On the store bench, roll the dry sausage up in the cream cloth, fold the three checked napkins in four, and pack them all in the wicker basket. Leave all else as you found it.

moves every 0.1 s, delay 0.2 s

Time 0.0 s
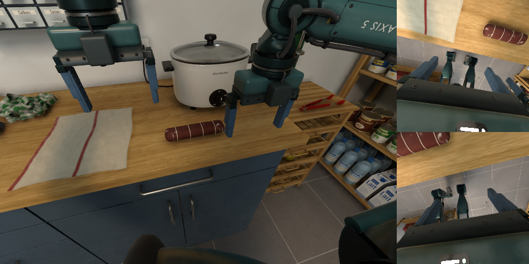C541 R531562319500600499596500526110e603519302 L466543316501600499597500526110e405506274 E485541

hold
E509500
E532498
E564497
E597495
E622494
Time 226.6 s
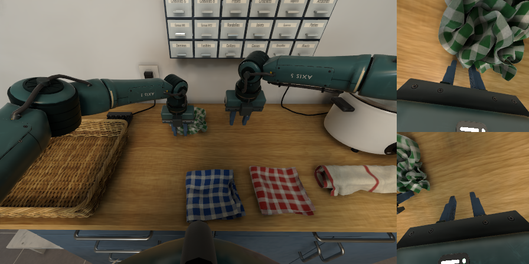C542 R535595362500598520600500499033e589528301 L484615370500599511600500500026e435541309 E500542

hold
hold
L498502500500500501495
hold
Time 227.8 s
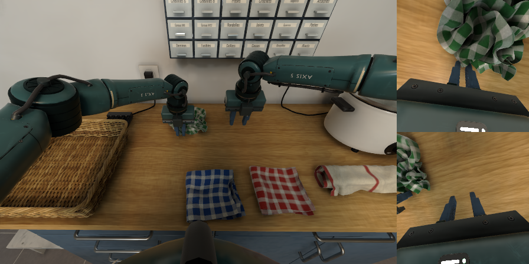C542 R535595362500598520600500499033e589528301 L484615370500599511600500500013e435542309 E500542

hold
hold
L498502500500500501497
hold
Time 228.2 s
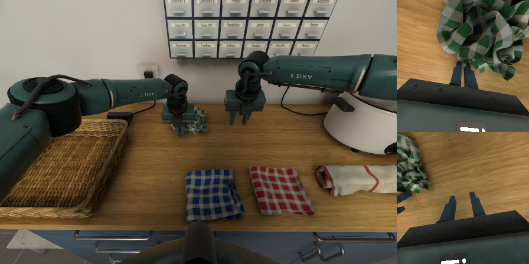C542 R535595362500598520600500499033e589528301 L484615370501599511600499500008e435542309 E500542

L499502500500500501505
hold
L500502500500500500495
hold
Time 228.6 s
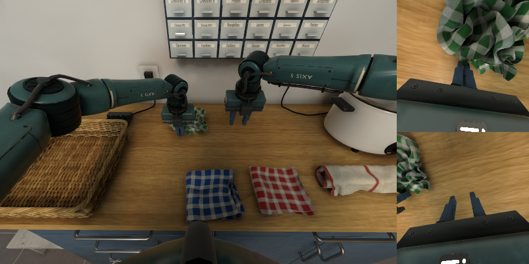C542 R535595362500598520600500499033e589528301 L484615370500599511600500500003e435541309 E500542

hold
hold
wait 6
L497498498
L496494495
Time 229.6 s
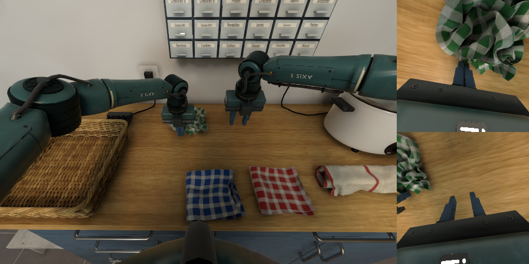C542 R535595362500598520600500499033e589528301 L484615370500599511600500500001e435541309 E500542

L495490495
L495490494
L495491494
L494492493499500500500
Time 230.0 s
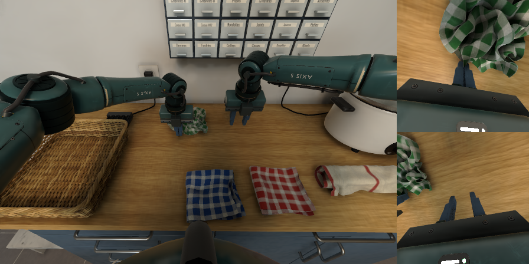C542 R535595362500598520600500499033e589528301 L482612368500599511600500500001e431539308 E500542

L492492491498500500500
L490493489498500500500
L489495487498500500500
L487496487497500500500
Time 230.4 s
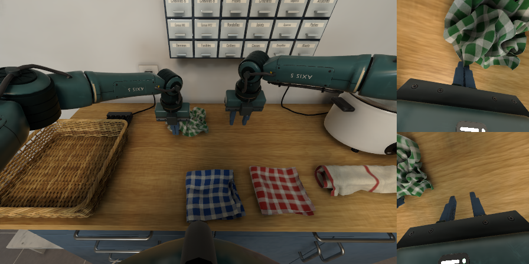C542 R535595362500598520600500499033e589528301 L480609365500600510600500500001e427536307 E500542

L486496487497500500500e485491495
L488496487498500499500e485492495
L493497492
L498499497499500500500
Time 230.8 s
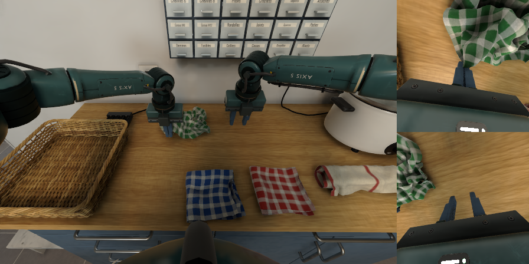C542 R535595362500598520600500499033e589528301 L474607360500600507600500500001e420533305 E500542

L500500500
hold
hold
hold
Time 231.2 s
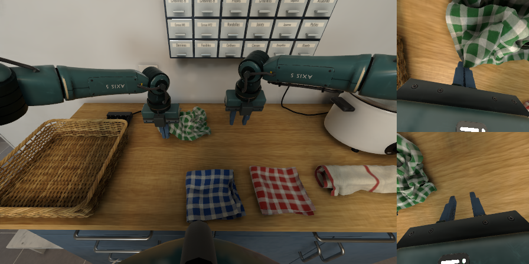C542 R535595362500598520600500499033e589528301 L472606358500600505600500500001e418532305 E500542

L500501499
R498500496499500500500 L496501491499500500500
R495499492497500500500 L490500483
R494498490497500500500 L488499480498499500500
R494498491497500500500 L489500480
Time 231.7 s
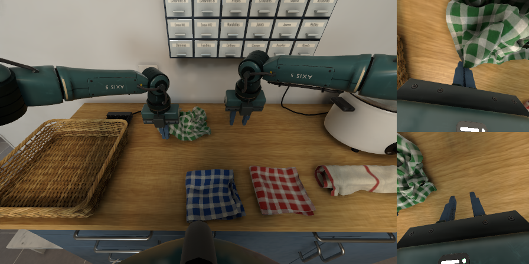C542 R534595361500598520600500499033e589528301 L471606356500600505600500499001e417532304 E500542

R494499491496500500500 L489500480498500500500
R494499491496500500500 L489500480498500500500
R494499491497500500500 L489501479498500500500
R494499491497500500500 L490501479498500500500
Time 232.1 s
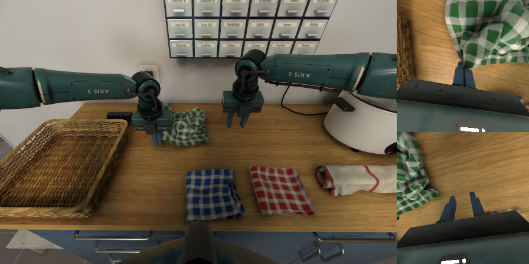C542 R531594356500599514600500499033e588528301 L466606346500600502600500500001e407531300 E500542

R494499491496500500500 L490500479
R494499492496500500500 L491500478
R495500493497500500500 L491500477
R495501494497500500500 L492500477
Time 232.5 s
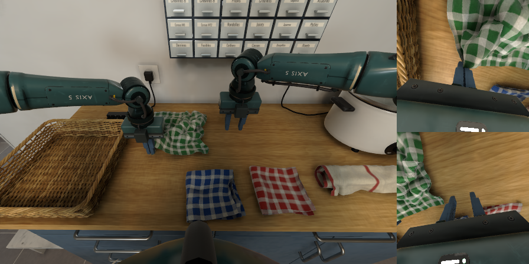C542 R529593352500600509600500499033e587528302 L461606337500600501600500500001e400530295 E500542

R494501494496500500500 L492500477
R494500494496500500500 L492500477e487496489
R494500493496500500500 L492500477e488496489
R495500493497500500500 L493500479e488498489
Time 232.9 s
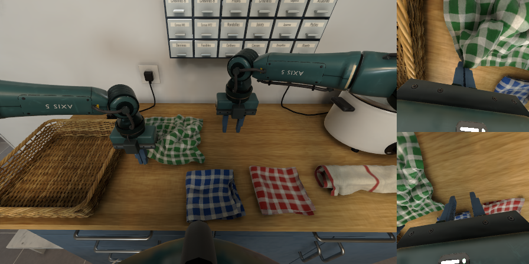C542 R527594350501600504600500499033e585528302 L458606329500600501600500500001e395530291 E500542

R497500496 L495500487499500500500
hold
hold
hold
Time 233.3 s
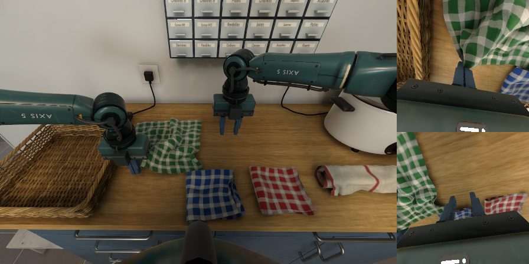C542 R525593348501600500600499499033e584528303 L455606320500600501600500500001e390528287 E500542

hold
R488503494
R477505487e487496504
R473506484e484497505
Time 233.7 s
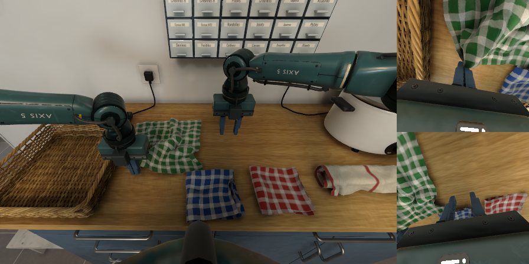C542 R525593348501600500600499499033e584528303 L455606320500600500600500500001e390528287 E500542

R474505485
R474507486
R475508487
R477510488
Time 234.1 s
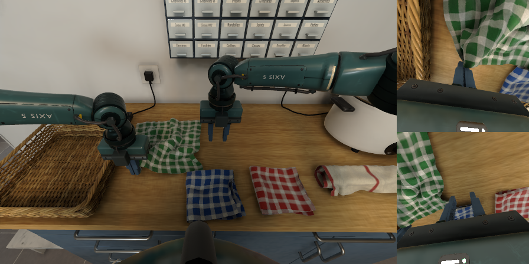C542 R513596341501600500600499499033e576528305 L455606320499600500600501500001e390528287 E500542

R479511489
R480513490
R482513492
R489508495
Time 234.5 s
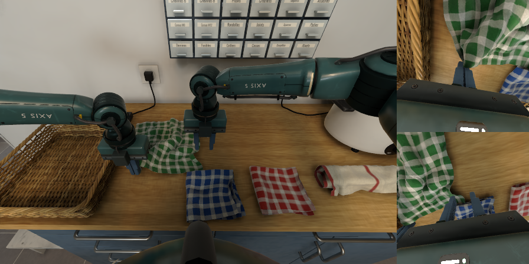C542 R504600336501600500600499499033e571529307 L455606320499600500600501500001e390528287 E500542

hold
R500500500
hold
R500502500
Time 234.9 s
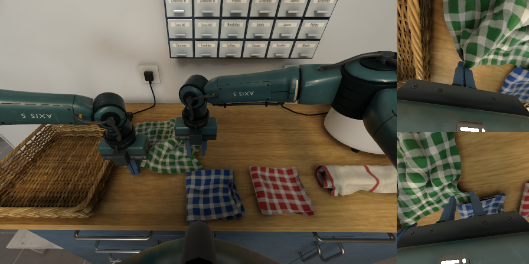C542 R499604334501600500600499499033e567531308 L455606320500600500600500500001e390528287 E500542

R499508495
R497515490
R496518488
R497517488
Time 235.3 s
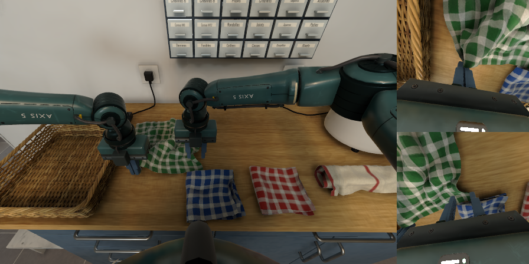C542 R498606332501600500600499499033e567532308 L455606320500600500600500500001e390528287 E500542

R499514493
R499511497
R500509500
R500508501
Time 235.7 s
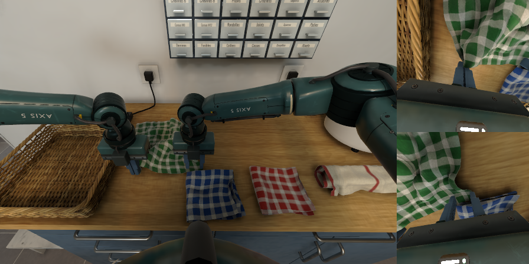C542 R497613328501600500600499500033e566535308 L455606320500600500600500500001e390529287 E500542

R500505500
hold
hold
hold
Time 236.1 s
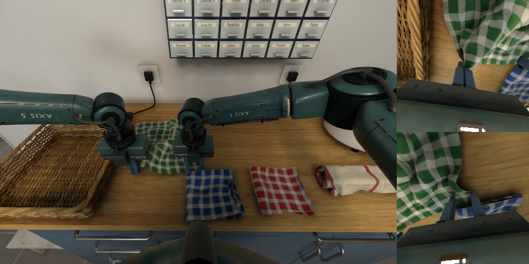C542 R497615328500600500600500500033e565537308 L455606320500600500600500500001e390528287 E500542

R500501500499500500495
hold
R500501500500500500500
hold
R500501500500500500495
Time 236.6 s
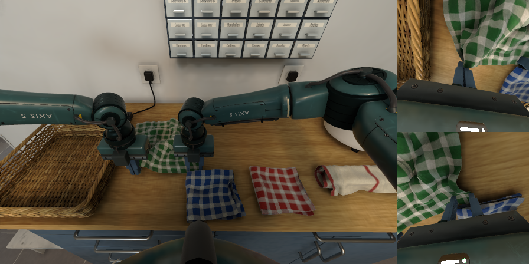C542 R497615328500600500600500499028e565537308 L455606320500600500600500500001e390529287 E500542

hold
hold
hold
R500501500500500500496
hold
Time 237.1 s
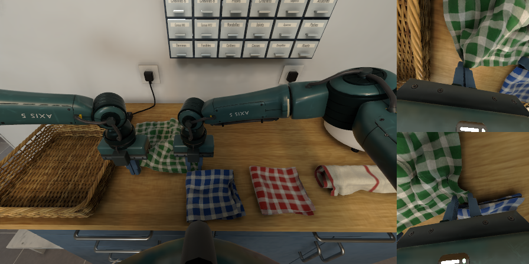C542 R497615328500600500600500499023e565537308 L455606320500600500600500500001e390529287 E500542

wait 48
R501501500500500500495
hold
R500501500
hold
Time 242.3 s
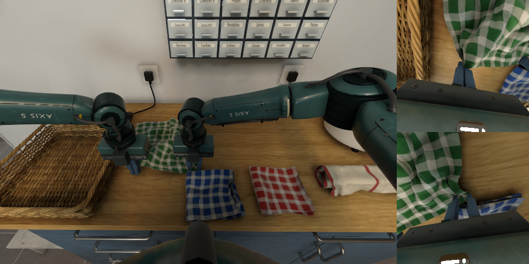C542 R497615328500600500600500499018e566537308 L455606320500600500600500500001e390529287 E500542

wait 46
R500501500500500500495
hold
hold
hold
hold
hold
hold
hold
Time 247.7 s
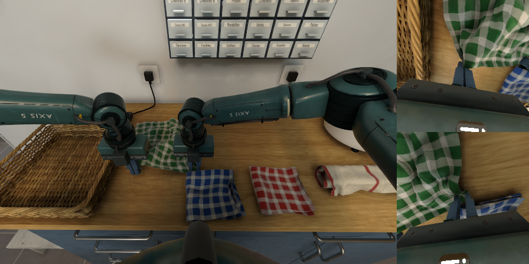C542 R497615328500600500600500499009e566537308 L455606320500600500600500500001e390529287 E500542

R500501500500500500497
hold
R501501500500500500504
hold
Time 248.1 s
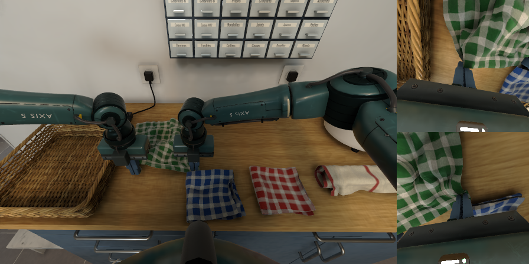C542 R497615328500600500600500499003e566537308 L455606320500600500600500500001e390529287 E500542

R500501500500500500495
hold
hold
R501502500
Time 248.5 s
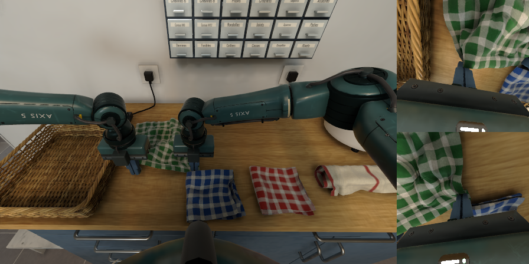C542 R497615328500600500600500499002e566537308 L455606320500600500600500500001e390529287 E500542

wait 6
R502494505 L499494506
R503485510 L498488512
R503481512 L497486514
R504481511 L497486512
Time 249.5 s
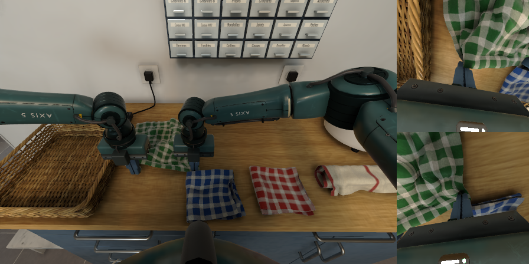C542 R497614329500600500600500499001e566537308 L454605321500600500600500500001e390528287 E500542

R506481509 L497486511500502500500
R507481507 L497485510500505500500
R508481506e504486498 L497485509500506500500
R510481506 L497485508501505500500
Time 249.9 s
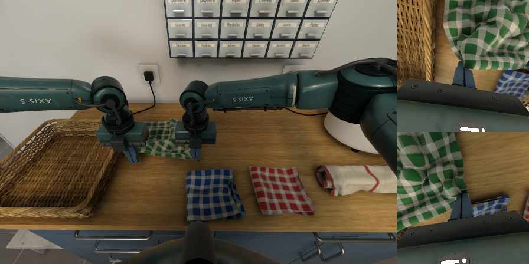C542 R499605334499600500600501499001e568532308 L454598327500600500600500497001e391526287 E500542

R511481505 L496486507501505501500
R512481505 L495486507500505501500
R513482505 L494485508500505501500
R513484505 L493486507500505501500
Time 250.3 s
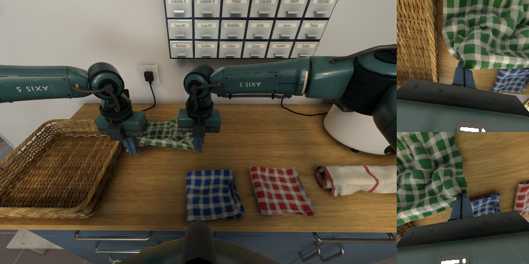C542 R501596336498600500600502499002e570527307 L454592330501600500599499488001e392524288 E500542

R512491503 L493491505
L493497502
hold
hold
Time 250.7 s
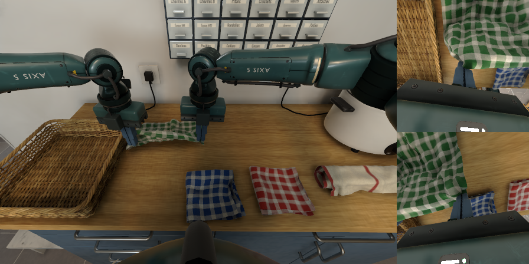C542 R502590337497600500600503499002e572525306 L454588333501600500598499482001e392523288 E500542

hold
R507496499 L496495503500497502500
R505488497 L499489506500494502500
R506484496 L503485507500493501500
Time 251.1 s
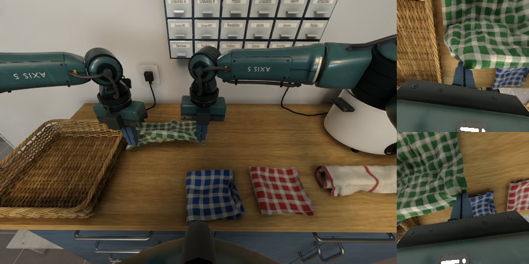C542 R502589337497600500600503499002e572525306 L454588333501600500598499482001e393523288 E500542

R508483496 L507484506500493501500
R513480498 L512482505500494501500
R518478500 L517479504500496501500e515486506
R522476501 L520476504500497500500
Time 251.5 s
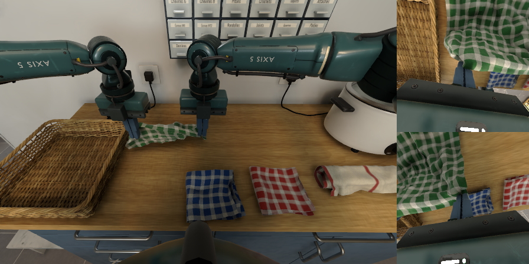C542 R503583336499600500600501499001e572521305 L457582335500600500599500490001e396520290 E500542

R525475501 L522474504500496500500
R526474503 L523474504501496501500
R526475503 L523474503501497501500
R524474502e514487490 L520474502500497500500
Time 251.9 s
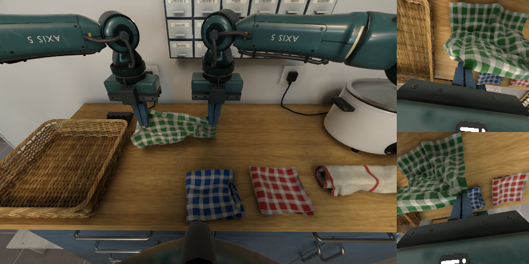C542 R512572336499600500600501499001e579517302 L466572336501600500600499495001e403515293 E500542

R521473501 L517473502500497500500
R515473499502500499500 L512473501503497500500
R511473498505500499500 L507472499505498500500
R506472497506500498500 L502472497506500500500e501483491
